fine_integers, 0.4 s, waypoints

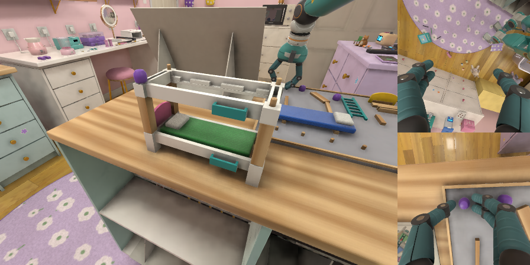R 401 -758 829, 13 -17 -98, -94 -34 -7, 29, tips 0 -23 145, 12 23 147, -12 23 147. L 301 389 1097, 0 0 -100, -76 -65 0, 112, tips 0 66 145, 12 -64 147, -12 -64 147. Base. Head -46 35. Camera 170 -63 1058, 57 -59 -57, -72 -70 0
40136,-75767,82946,25042,-17657,3172,2884,0,-2338,14529,1151,2256,14688,-1152,2255,14654,30053,38909,109684,28501,-13195,1,11250,0,6563,14526,1151,-6391,14682,-1152,-6403,14678,0,0,0,-7974,6121

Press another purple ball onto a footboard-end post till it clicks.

40094,-75758,82955,25097,-17720,3212,1981,0,-1938,14529,1151,1657,14688,-1152,1755,14654,30039,38918,109700,28521,-13208,49,11268,0,6556,14530,1152,-6469,14667,-1151,-6479,14662,-4,-11,0,-7967,6115
